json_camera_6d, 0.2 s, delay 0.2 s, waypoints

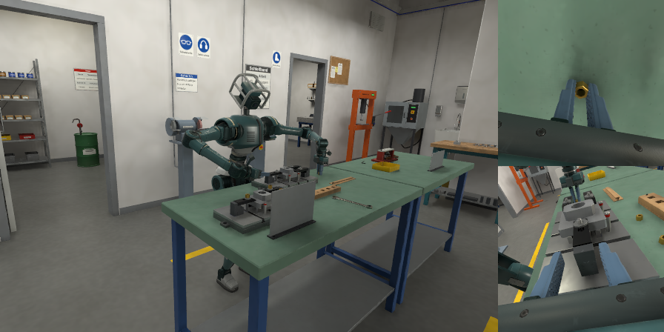R 83 40 1608, 73 8 68, 65 20 -73, 48. L 491 48 1996, -4 97 23, 38 22 -90, 16. Base. Camera 502, 3 -97 -23
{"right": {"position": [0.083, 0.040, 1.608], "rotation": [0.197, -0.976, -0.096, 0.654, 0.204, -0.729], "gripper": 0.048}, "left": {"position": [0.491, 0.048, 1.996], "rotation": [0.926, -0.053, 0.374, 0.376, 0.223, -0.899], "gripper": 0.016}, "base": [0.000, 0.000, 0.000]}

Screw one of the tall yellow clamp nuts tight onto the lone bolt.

{"right": {"position": [0.102, 0.048, 1.620], "rotation": [0.197, -0.975, -0.098, 0.654, 0.205, -0.728], "gripper": 0.048}, "left": {"position": [0.492, 0.010, 1.987], "rotation": [0.929, -0.053, 0.366, 0.368, 0.215, -0.905], "gripper": 0.000}, "base": [0.000, 0.000, 0.000]}
